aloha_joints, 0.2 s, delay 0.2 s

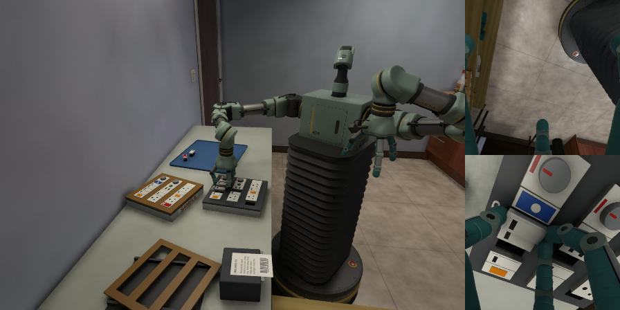R joints 87 41 -90 98 -129 110 80, 515 -223 60, 0 -3 -100, -52 85 -3, 28, tips 0 -48 147, 6 7 144, -6 7 144. L joints 118 58 -82 120 -113 139 -75, 355 279 295, 0 0 -100, 0 -100 0, 142, tips 0 82 147, 71 -41 147, -71 -41 147. Torso joints 319. Base. Camera 1161 496 658, -62 -65 -43, -72 69 -1
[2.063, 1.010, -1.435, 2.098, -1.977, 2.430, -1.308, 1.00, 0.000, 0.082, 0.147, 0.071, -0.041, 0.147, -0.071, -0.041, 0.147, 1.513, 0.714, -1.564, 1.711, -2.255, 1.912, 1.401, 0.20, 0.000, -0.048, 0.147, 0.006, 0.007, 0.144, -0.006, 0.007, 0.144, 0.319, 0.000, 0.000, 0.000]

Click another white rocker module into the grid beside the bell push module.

[2.063, 1.009, -1.437, 2.096, -1.978, 2.430, -1.309, 1.00, 0.000, 0.082, 0.147, 0.071, -0.041, 0.147, -0.071, -0.041, 0.147, 1.507, 0.712, -1.565, 1.706, -2.253, 1.909, 1.399, 0.09, 0.000, -0.027, 0.143, -0.004, -0.003, 0.137, 0.004, -0.005, 0.136, 0.318, 0.000, 0.000, 0.000]
